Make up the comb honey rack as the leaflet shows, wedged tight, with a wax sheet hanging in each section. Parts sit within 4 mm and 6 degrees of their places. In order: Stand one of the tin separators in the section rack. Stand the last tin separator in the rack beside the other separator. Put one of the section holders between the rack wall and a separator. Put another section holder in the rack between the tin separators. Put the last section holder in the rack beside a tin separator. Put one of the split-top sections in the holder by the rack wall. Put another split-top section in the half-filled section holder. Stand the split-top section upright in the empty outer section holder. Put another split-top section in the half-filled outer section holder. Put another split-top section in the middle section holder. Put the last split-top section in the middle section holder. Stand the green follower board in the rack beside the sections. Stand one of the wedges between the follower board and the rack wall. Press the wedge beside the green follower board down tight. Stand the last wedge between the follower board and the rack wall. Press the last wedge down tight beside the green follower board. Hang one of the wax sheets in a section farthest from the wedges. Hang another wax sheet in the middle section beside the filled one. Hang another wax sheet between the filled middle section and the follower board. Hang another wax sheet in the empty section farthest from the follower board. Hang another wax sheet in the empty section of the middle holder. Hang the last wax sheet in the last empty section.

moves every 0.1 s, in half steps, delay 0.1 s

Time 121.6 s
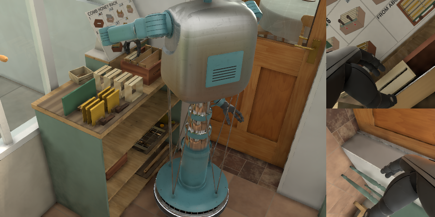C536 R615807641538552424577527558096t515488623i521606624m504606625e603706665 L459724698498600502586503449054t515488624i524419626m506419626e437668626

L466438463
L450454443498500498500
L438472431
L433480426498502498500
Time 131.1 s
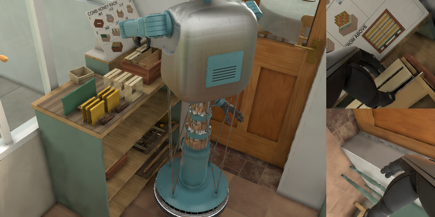C536 R615807641538552424577527558096t515488623i521606624m504606625e603706665 L474727721498600498586501448041t515482624i524426625m507426625e459667647

Lt500501500i500499500m500499500
Lt500502500i500498500m500498500
Lt500502500i500498500m500498500
Lt500504500i500495500m500495500
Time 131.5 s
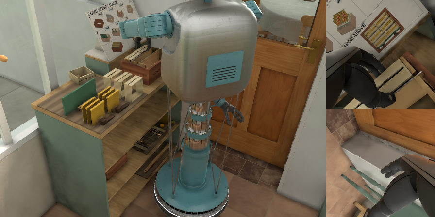C536 R615807641538552424577527558096t515488623i521606624m504606625e603706665 L474728721498600499586501448045t515484624i524424626m507424626e459667647

Lt500503500
hold
hold
hold
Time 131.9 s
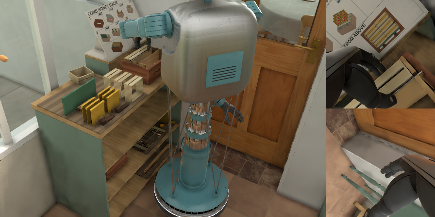C536 R615807641538552424577527558096t515488623i521606624m504606625e603706665 L473728721498600499586501448053t515488624i524419626m507419626e459667647

hold
L500486500
L500474500e490482502
L500480500
hold
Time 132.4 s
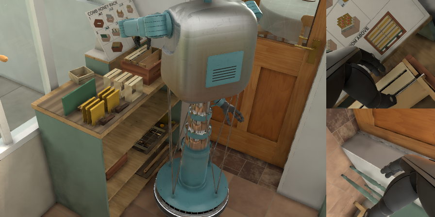C536 R615807641538552424577527558096t515488623i521606624m504606625e603706665 L473724721498600499586501448053t515488624i524419626m507419626e458665647

hold
L500500500
L500496498t500496500i500503500m500503500
L494476491502498500500t500490500i500508500m500509500
L486456478504492499500t500487500i500512500m500513500
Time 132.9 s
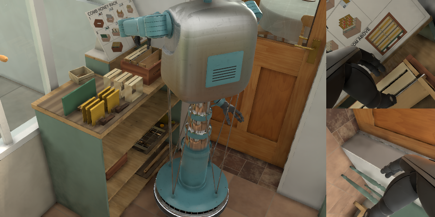C536 R615807641538552424577527558096t515488623i521606624m504606625e603706665 L473723721498600499586501449050t515486624i524421626m507421626e457665647

L467462447510484500500t500488500i500513500m500513500
L452480419514474502500t500489500m500506500
L444496404516470501500t500497500i500506500m500506500e430512431
L443500400518470501500t500496500i500504500e435510426
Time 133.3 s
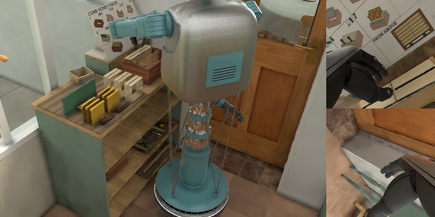C536 R615807641538552424577527558096t515488623i521606624m504606625e603706665 L466717709497600507592505461022t515471625i524435626m507434626e447664639

L443502400519470503500t501498499i499503499m500503499e441510423
L443504400517468503500t500498500i500501500
L443504400516468501500t500499500
L441502402516468501500
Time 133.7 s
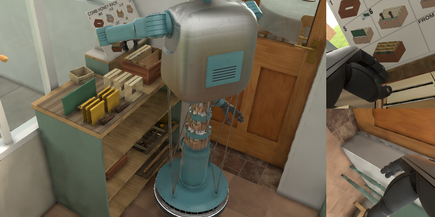C536 R615807641538552424577527558096t515488623i521606624m504606625e603706665 L454717688493598520598511484016t515469624i524438625m507438625e434666623

L440502405518468501500
L434502409518468501500e468488414
L425502425519468503500e471478420
L416502443519468503500e476476429
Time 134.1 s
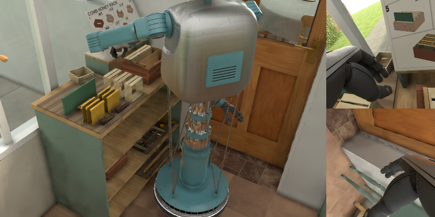C536 R615807641539552424577527558096t515488623i521606624m504606625e603706665 L440717668486594532599512509016t515469624i524438626m507437625e426666604

L405502463518468501500e484478440
L395502481518468501500e488478453
L392502494519468503500e493482469
L392502500519470503500e495486481
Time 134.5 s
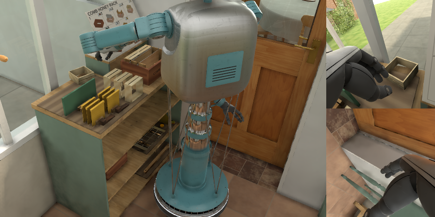C536 R615807641538552424577527558096t515488623i521606624m504606625e603706665 L418717662476588540594510534016t515469624i524438626m507437625e422661590

L393502503519470503500
L391504504519470503500
L395518503516470501500
L401536504516472501500
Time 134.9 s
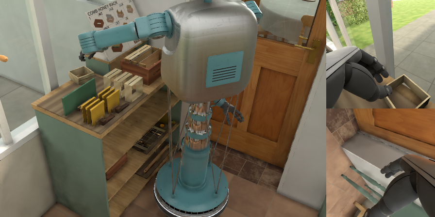C536 R615807641538552424577527558096t515488623i521606624m504606625e603706665 L394718663465582545583506555016t515469624i524438626m507437625e421659587

L418560505514478502500
L434578505512482502500
L458576503509488503500e516534534
L478560500504494501500
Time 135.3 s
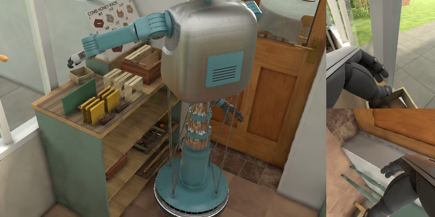C536 R615807641538552424577527558096t515488623i521606624m504606625e603706665 L377731663457577547573500568016t515469624i524438626m507437625e423665592

L492532501
L498512500500498500500
hold
hold
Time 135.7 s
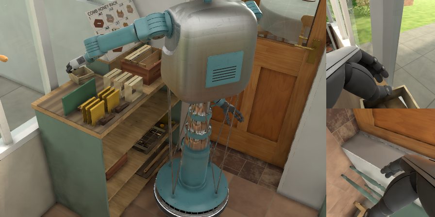C536 R615807641538552424577527558096t515488623i521606624m504606625e604706665 L375737663456577547572499570016t515469624i524438626m507437625e425668596

L504516499
L508532499498500502500e515528506
L506536499e519536505
L504532499e519532503
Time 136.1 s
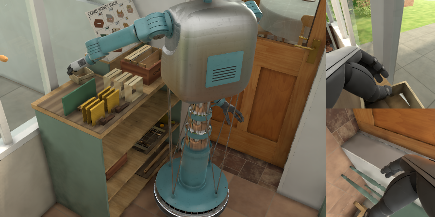C536 R615807641538552424577527558096t515488623i521606624m504606625e603706665 L376741663455577546572500570016t515469624i524438626m507437625e426671596

L500528500e515526504
L500524500e513520504
L502514500
L500504500
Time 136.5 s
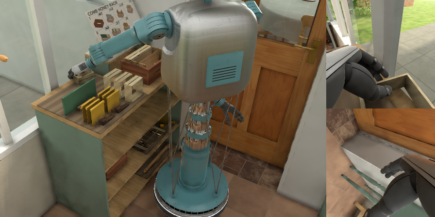C536 R615807641538552424577527558096t515488623i521606624m504606625e603706665 L376747663455577546572500570016t515469624i524438626m507437625e430677597

hold
Lt500497500i500504500m500502501
Lt500495500i500506500m500504501
Lt500495500i500507500m500505500
Lt500495500i499507500m500506500
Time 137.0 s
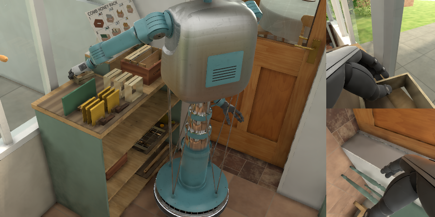C536 R615807641538552424577527558096t515488623i521606624m504606625e603706665 L376747663455576546572501570011t515467624i524441626m507439626e430677597

Lt500495500i499507500m500506500
Lt500495500m500506500
Lt500498499m500501499
Lt500493497i499505498m499502498
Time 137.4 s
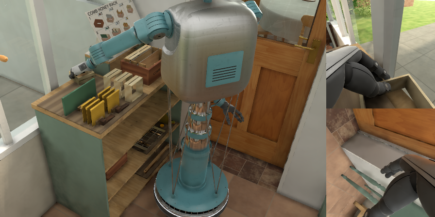C536 R615807641538552424577527558096t515488623i521606624m504606625e603706665 L376747663455576546572501570001t515462625i524447627m507446626e430677597

Lt501488495i498507497m499504497
Lt501486495i498507497m499505498
Li498507497m500505498
hold
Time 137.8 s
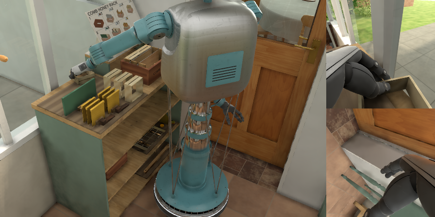C536 R615807641538552424577527558096t515488623i521606624m504606625e603706665 L376747663455576546572501570000t515461624i524448626m506446625e430677597

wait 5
L500498500
L500484500
L500464500e493494481
L500446500498504502500e488488476
L502438500494506503500
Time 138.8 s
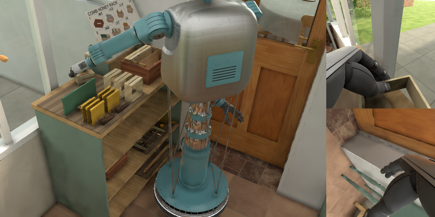C536 R615807641538552424577527558096t515488623i521606624m504606625e603706665 L376743663455576546572501570000t515461624i523448626m507446625e429676596

L506448501489514508500
L510468500482522515500
L512482500479526518500
L512486500479528518500
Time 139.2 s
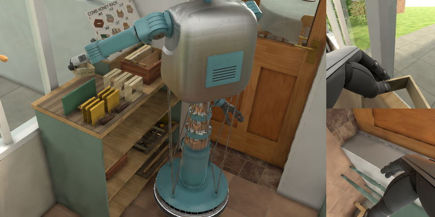C536 R615807641538552424577527558096t515488623i521606624m504606625e603706665 L378733663455577544578511561000t514461624i523448626m507446625e427672591

L514490500480528515500t503487495
L512492500480526515500
L512492502479526518500
L512492502479526518500
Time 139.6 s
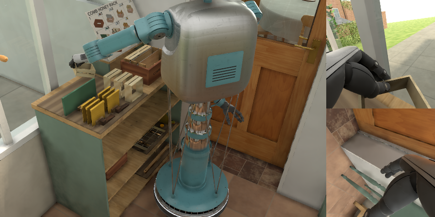C536 R615807641538552424577527558096t515488623i521606624m504606625e603706665 L380730663453578541586529542000t515461624i523448626m507446625e425671588

L512492500478526516500
L512492500478528516500
L512490500481528517500
L512490500481526517500
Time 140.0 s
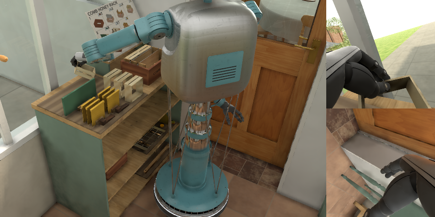C536 R615807641538552424577527558096t515488623i521606624m504606625e603706665 L383729663452579538587545518000t515461624i523448626m507446625e425669585

L514492500478526516500
L512492500478526516500
L512492500480528515500e494482489
L512490500481528517500e494480487
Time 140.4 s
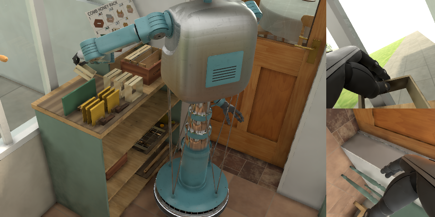C536 R615807641538552424577527558096t515488623i521606624m504606625e603706665 L386727663449578535582557493000t515461624i523448626m507446625e424666582

L512492500479528518500e494482487
L512492500478526516500
L512492502478526516500
L514492500478526516500
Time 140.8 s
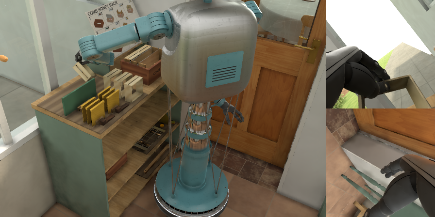C536 R615807641538552424577527558096t515488623i521606624m504606625e603706665 L388725663446577534570563468000t515461624i523448626m507446625e422662579

L514492500481528517500
L512492500481528517500
L512492500478526516500
L512490500478526516500
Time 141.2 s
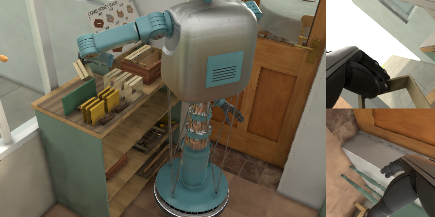C536 R615807641538552424577527558096t515488623i521606624m504606625e604706665 L391723663443575533553564445000t515461624i524448626m507446625e422659576

L512492500478528516500
L512494500480528515500
L512494500481526517500
L514496500479526518500
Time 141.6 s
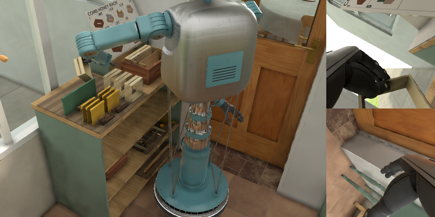C536 R615807641538552424577527558096t515488623i521606624m504606625e604706665 L394721663441574533533559426000t515461624i524448626m507446625e421655572

L512498498478526516500
L512500498478528516500
L512504500478528516500
L512506500481526517500
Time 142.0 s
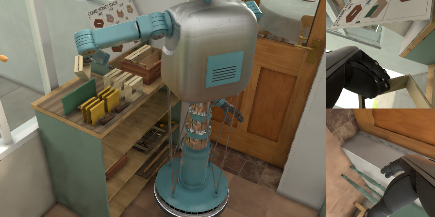C536 R615807641538552424577527558096t515488623i521606624m504606625e604706665 L396721663438571533509549413000t515461624i524448626m507446625e421652570

L512512500481526517500
L512518498478526516500
L512524500478526516500
L512530500478528516500
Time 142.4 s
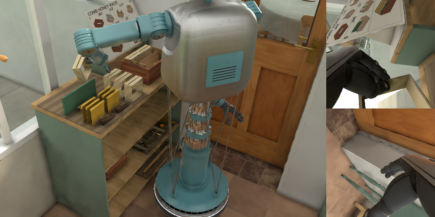C536 R615807641538552424577527558096t515488623i521606624m504606625e604706665 L399723663436568535486535407000t515461624i524448626m507446625e421650569

L514536500478528516500
L512538498478526516500
L512538500479526518500
L512536500480526515500
